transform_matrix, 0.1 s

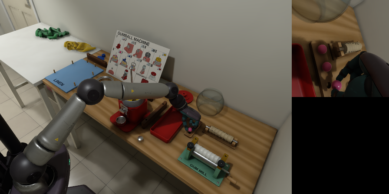R 742 153 42, -6 -31 -95, 98 -21 0, 7, tips 15 30 124, 16 61 125, 6 43 65, -10 40 58, -21 39 53. Base. Camera 416 -434 823, 13 73 -67, 99 -17 0
matrix: 0.196 0.979 -0.061 0.742 0.929 -0.205 -0.307 0.153 -0.313 0.003 -0.950 0.042; gripper: 0.007; thumb: 0.015 0.030 0.124; index: 0.016 0.061 0.125; middle: 0.006 0.043 0.065; ring: -0.010 0.040 0.058; little: -0.021 0.039 0.053
base: 0.000 0.000 0.000

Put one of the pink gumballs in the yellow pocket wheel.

matrix: 0.196 0.979 -0.061 0.742 0.932 -0.205 -0.299 0.154 -0.305 0.002 -0.952 0.044; gripper: 0.000; thumb: 0.016 0.035 0.123; index: 0.016 0.057 0.124; middle: 0.006 0.044 0.064; ring: -0.010 0.042 0.057; little: -0.021 0.040 0.052
